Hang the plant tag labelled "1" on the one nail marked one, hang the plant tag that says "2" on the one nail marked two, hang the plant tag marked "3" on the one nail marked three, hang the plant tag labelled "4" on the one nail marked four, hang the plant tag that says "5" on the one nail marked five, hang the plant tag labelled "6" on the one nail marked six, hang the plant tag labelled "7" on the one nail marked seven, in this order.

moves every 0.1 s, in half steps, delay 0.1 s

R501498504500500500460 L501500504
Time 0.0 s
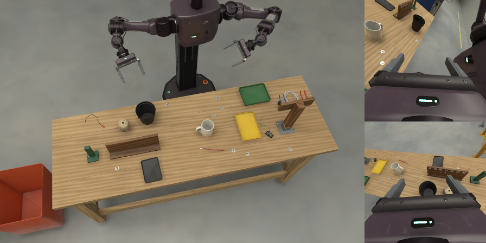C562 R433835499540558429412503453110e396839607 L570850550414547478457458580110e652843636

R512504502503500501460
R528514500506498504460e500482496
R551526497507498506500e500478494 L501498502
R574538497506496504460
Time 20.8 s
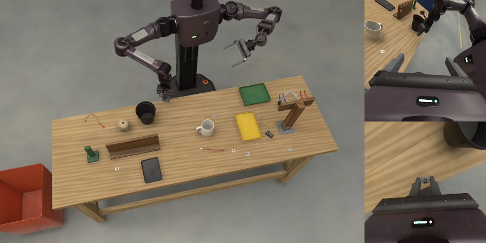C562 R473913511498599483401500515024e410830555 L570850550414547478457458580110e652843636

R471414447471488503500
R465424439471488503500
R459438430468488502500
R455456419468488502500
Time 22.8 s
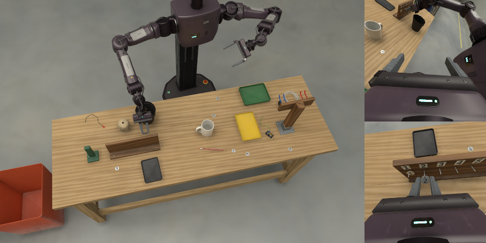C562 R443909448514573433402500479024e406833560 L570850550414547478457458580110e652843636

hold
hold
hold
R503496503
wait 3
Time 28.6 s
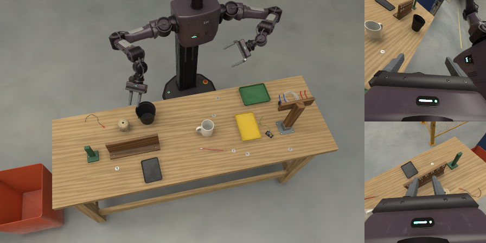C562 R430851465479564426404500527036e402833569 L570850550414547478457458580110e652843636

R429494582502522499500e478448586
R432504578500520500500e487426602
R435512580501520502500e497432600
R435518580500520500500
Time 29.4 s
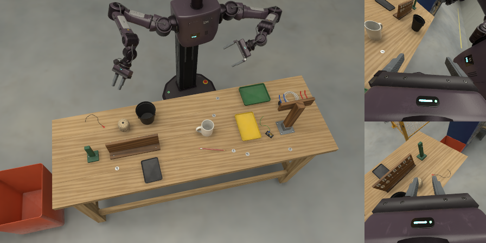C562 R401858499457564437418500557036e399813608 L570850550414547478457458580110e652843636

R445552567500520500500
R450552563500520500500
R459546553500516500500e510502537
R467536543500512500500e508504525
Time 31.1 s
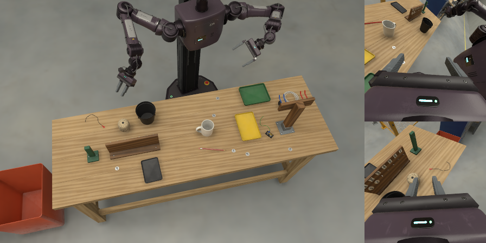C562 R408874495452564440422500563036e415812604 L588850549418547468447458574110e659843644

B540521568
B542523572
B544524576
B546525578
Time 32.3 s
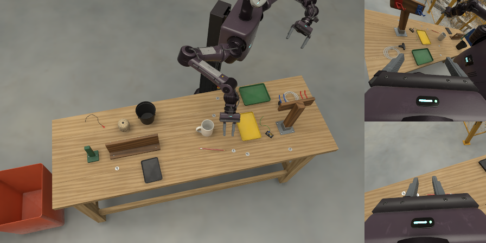C562 R573874427499564423400499501036e510812518 L682850581455547424413458526110e678843700

B525513543
B520509533
B514506524
B508504514
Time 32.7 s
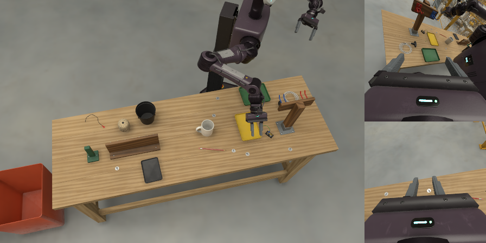C562 R609874428509564424401499488036e535812510 L697850595466547418410458514110e677843712

hold
hold
hold
hold
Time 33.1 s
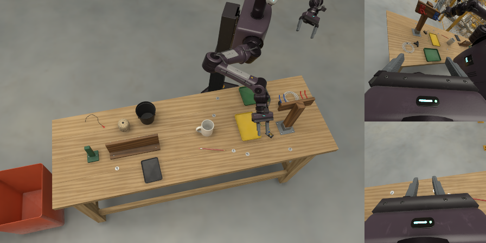C562 R615874428511564424401500486036e540812508 L698850598468547418410458512110e677843714

hold
hold
hold
hold
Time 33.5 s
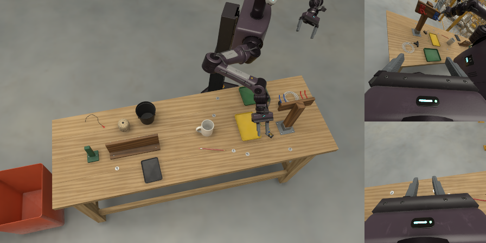C562 R616874428511564424401500485036e540812508 L699850598468547418410458512110e677843714

R508504488500502500504
R523512472502506499500
R541524452509510501500
R553532438516512502500
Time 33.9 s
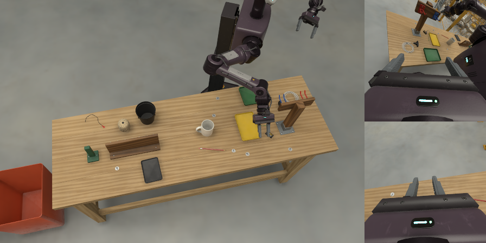C562 R618876425510565424401500487036e543812503 L698850598468547418410458512110e677843714

R561540437524514501500
R564542445529516502500
R569546458530516501500
R570546470528516500500
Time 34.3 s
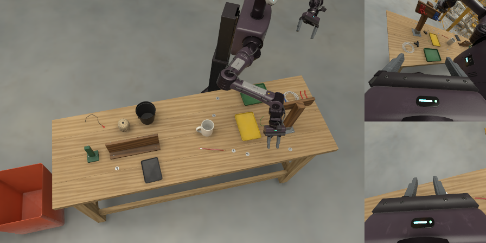C562 R631884411501577436400500498040e562820483 L699850597468547418410458512110e677843714

R548532485519510499500
R525514497508504499500
R510504503504502499500
R510504503504502499500
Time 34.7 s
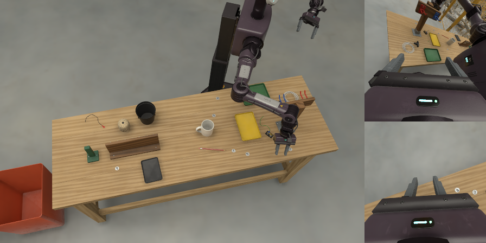C562 R643892407497586449400500506040e578831474 L699850597468547418410458512110e677843714

R511506500504504500500
R513508501504502500500
R513512501504502500500
R512512502506504498500
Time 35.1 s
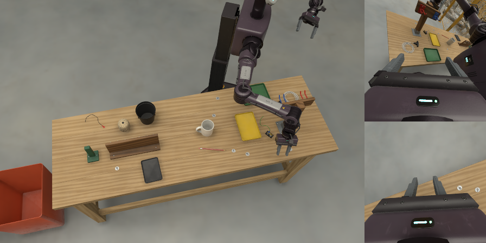C562 R645894407496588452400500507040e583834473 L699850598468547418410458512110e677843714

R512506502504502499500e524510495
R512502502504502500500e524496495 Le500498500
R512504502504502500500e528496495
R515504500504504499500e530496495
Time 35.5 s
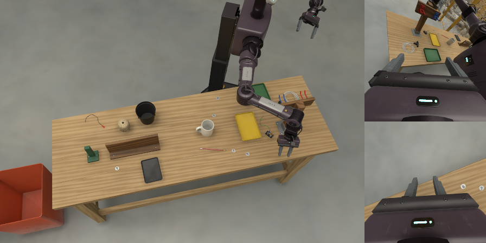C562 R648897407496589456400500509040e587835472 L699850598468547418410458512110e676843714

R531518503510506498500e549494494 Le506502498
R556540512521510498500e590498493
R574552524528514495500e609506498
R574562542530516495500e605512506
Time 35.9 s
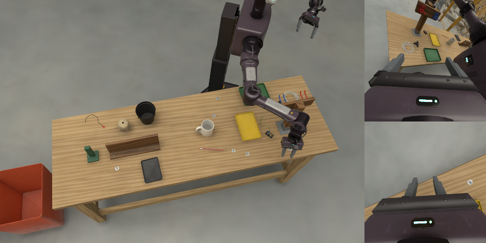C562 R656901407495593464401500514040e598834470 L698850598468547418410458512110e677843714

R562560559529516493500e583510508
R546554574528514493500
R529544574525512492500
R516534569521510494500
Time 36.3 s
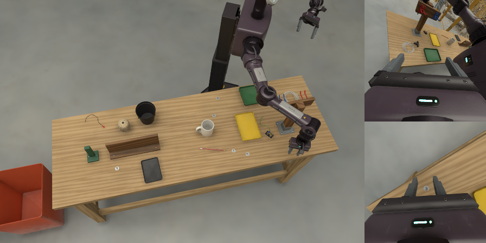C562 R671915418496599487403500526040e615837472 L699850597468547418410458512110e677843714

R509524555515508494500e499506498
R504516537509506496500e499496498
R500506522506502498500e502498499
R500500511
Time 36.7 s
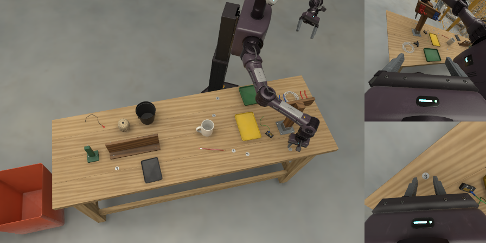C562 R673921430499600499405500532040e615838472 L699850598468547418410458512110e676843714

hold
hold
R499514503500500500496
R500530504e514504503
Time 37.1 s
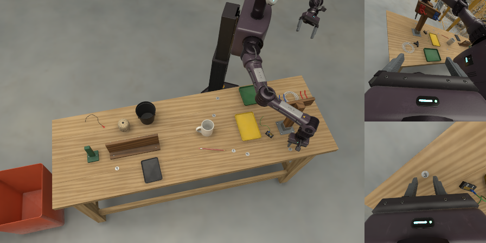C562 R673922431500600500405500532040e614838472 L699850598468547418410458512110e677843714

R500538504e511506506
R499538503499500498497e510512503
R497532503
R499518503
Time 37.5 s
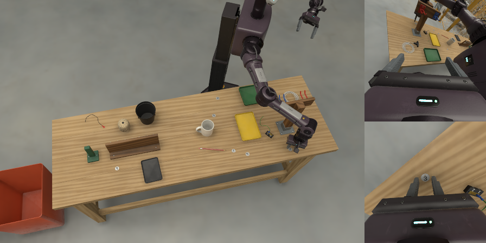C562 R674930431500600500405500532033e616840472 L699850598468547418410458512110e676843714

R499506503
R497502503500500500500
hold
R499502503500500500496
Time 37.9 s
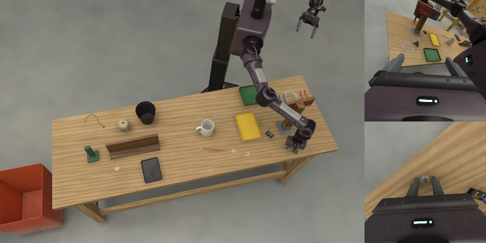C562 R674932431500600500405500532033e616841472 L699850598468547418410458512110e676843714

hold
hold
hold
hold
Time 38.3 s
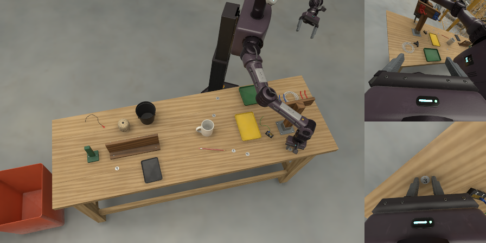C562 R674932431500600500405500532029e616841472 L699850598468547418410458512110e677843714

R496502501500500500496
hold
R499502503500500500496
hold
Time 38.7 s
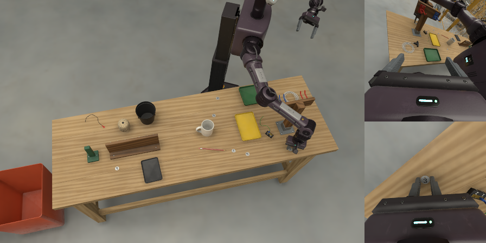C562 R674932431500600500405500532025e616841472 L699850598468547418410458512110e677843714

R499502503500500500496
hold
R498502501500500500505
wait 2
R498482501498500501500
R496458495494498502500
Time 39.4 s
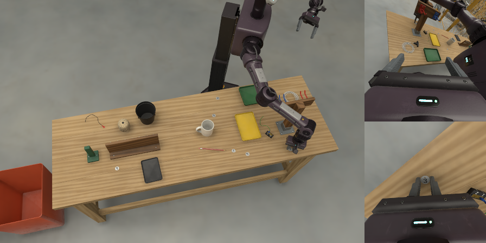C562 R674932431500600500405500532024e616841472 L699850598468547418410458512110e677843714

R493434477484492504500
R489422455477488507500
R482428432471488507500
R472440419469486508500
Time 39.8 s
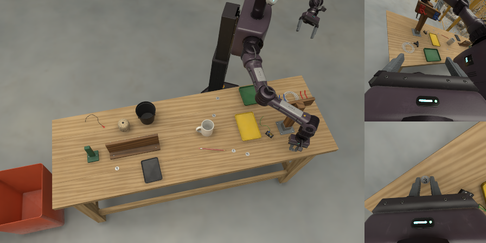C562 R672918424497599487403500526024e614837472 L699850598468547418410458512110e676843714

R457442423471486507500
R443438438470488505500
R428436460469486504500
R417436479469486504500
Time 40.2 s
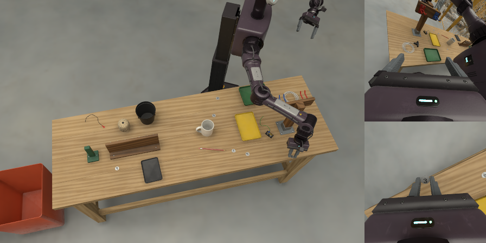C562 R662905408495593464401500516024e606833471 L699850597468547418410458512110e676843714

R413438493469486504500
R415442501469486504500
R417444513470488501500
R420446525470488501500
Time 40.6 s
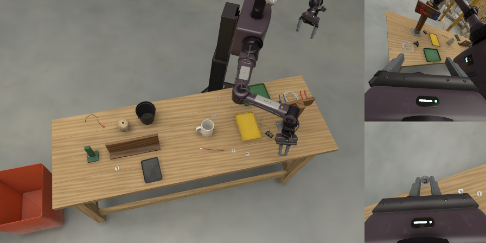C562 R643892406498582443400500505024e580835473 L699850598468547418410458512110e676843714

R422448537470486501500
R425450549472486500500e393500566
R433456559478488498500e403472575
R441462562487488499500e415468574
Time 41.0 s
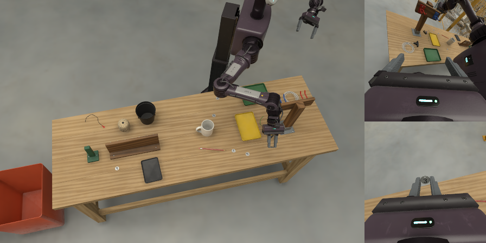C562 R626881415504568427400500495024e555838486 L699850598468547418410458512110e677843714

R454470557494488500500
R463480547498490501500
R475486534
R483492522502498499500
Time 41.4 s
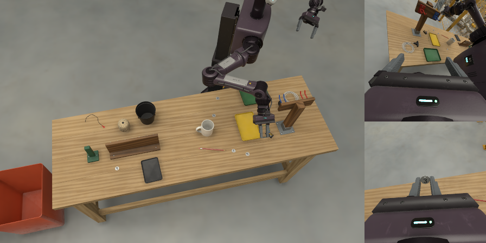C562 R617875427510564424401500487024e540834501 L699850598468547418410458512110e677843714

R491496510
R497498503
hold
hold
hold
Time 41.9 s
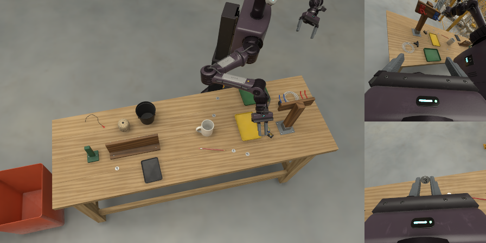C562 R615875428510565424401500486024e538834504 L699850598468547418410458512110e677843714

hold
B498499495
B494496487
B490493478
B486490469
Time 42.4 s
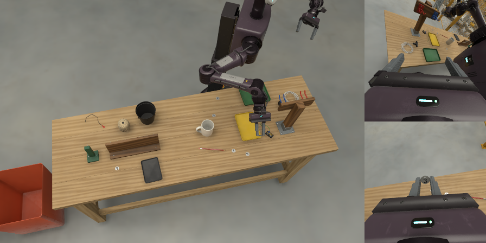C562 R610874428508565424401500489024e535834505 L697850595465546419410458514110e678843712

B482488460
B479486452
B476485446
B472483439
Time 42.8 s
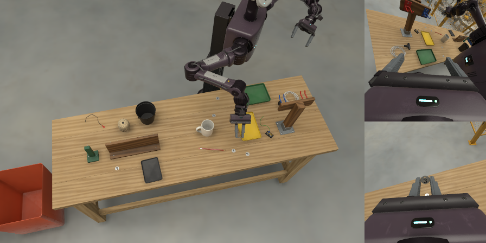C562 R576875425498565424400500502024e515834511 L685850580455547424413458526110e681843700

B470481433
B468480429
B466479425
B464479422
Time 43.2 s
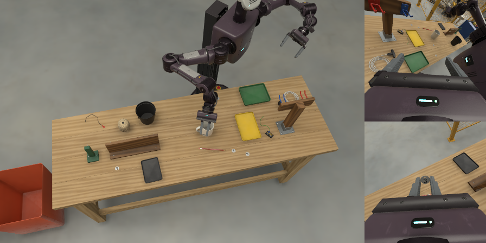C562 R524875431483565426403500523024e483834527 L662850559440547435420458543110e683843679

B464478420
B463478420
B464478421
B464479422
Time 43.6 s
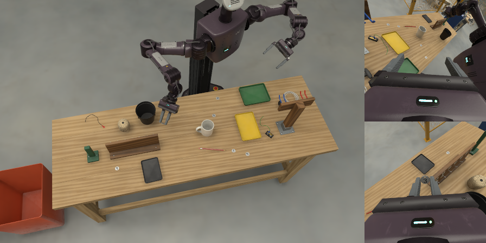C562 R465875451465565432411500546024e449834554 L631850541426547451433458561110e681843653

B466480425
B467480428
B470481433
B473483439
